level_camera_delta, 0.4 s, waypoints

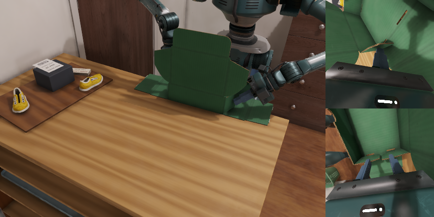R 58 568 1020, 15 99 -9, -44 -1 -90, 51. L 287 605 868, -79 61 3, 61 79 -2, 0. Base. Camera 653, 1 59 80, 100 -1 0

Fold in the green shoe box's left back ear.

R497513498499501501499 L437501517500500500500
